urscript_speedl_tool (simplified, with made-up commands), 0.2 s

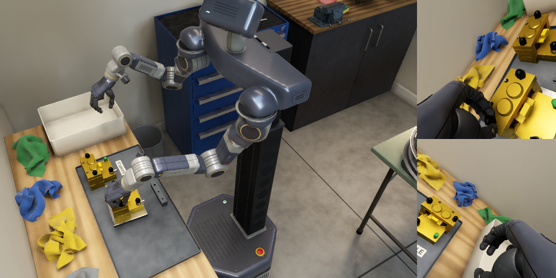R -434 1034 1223, 0 100 0, -88 0 -48, 29, tips 15 25 124, 24 69 125, 6 68 125, -10 40 66, -21 39 59. L -324 1153 824, 1 100 -1, 100 -1 -3, 10, tips 17 -33 124, 23 -58 125, 6 -58 126, -9 -40 59, -21 -40 53. Base. Camera 1272, 0 71 71, 100 0 0

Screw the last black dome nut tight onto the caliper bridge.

right: speedl(in_tool([0.000, 0.000, 0.000, 0.00, 0.00, 0.00]), a=5)
right: rq_move(178)
right: set_thumb([0.000, 0.000, 0.000])
right: set_index([0.000, 0.000, 0.000])
right: set_middle([0.000, 0.000, 0.000])
right: set_ring([0.000, 0.000, 0.000])
right: set_little([0.000, 0.000, 0.000])
left: speedl(in_tool([0.001, 0.000, 0.002, 0.03, -0.02, 2.06]), a=5)
left: rq_move(255)
left: set_thumb([-0.006, 0.003, 0.001])
left: set_index([0.000, 0.000, 0.000])
left: set_middle([0.000, 0.000, 0.000])
left: set_ring([0.000, 0.000, 0.000])
left: set_little([0.001, -0.003, -0.006])
set_base([0.000, 0.000, 0.00])
